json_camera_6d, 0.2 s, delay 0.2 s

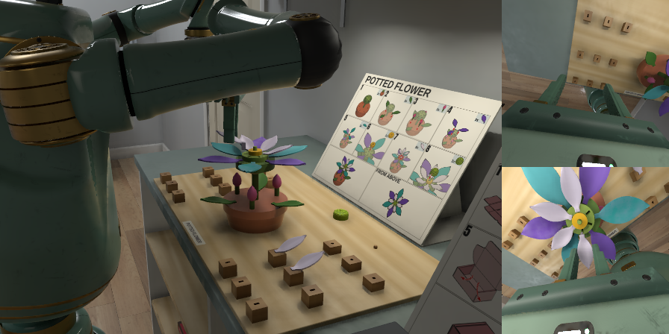R -39 -64 929, -3 94 33, -12 33 -94, 26. L -116 -176 1145, 1 94 33, 38 30 -87, 70. Base. Camera 434, -1 -95 -32
{"right": {"position": [-0.039, -0.064, 0.929], "rotation": [0.992, 0.071, -0.102, -0.120, 0.329, -0.937], "gripper": 0.026}, "left": {"position": [-0.116, -0.176, 1.145], "rotation": [0.926, -0.136, 0.352, 0.377, 0.305, -0.875], "gripper": 0.070}, "base": [0.000, 0.000, 0.000]}

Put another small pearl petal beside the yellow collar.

{"right": {"position": [-0.036, -0.059, 0.930], "rotation": [0.993, 0.061, -0.105, -0.120, 0.322, -0.939], "gripper": 0.017}, "left": {"position": [-0.116, -0.176, 1.145], "rotation": [0.926, -0.135, 0.352, 0.377, 0.305, -0.875], "gripper": 0.070}, "base": [0.000, 0.000, 0.000]}
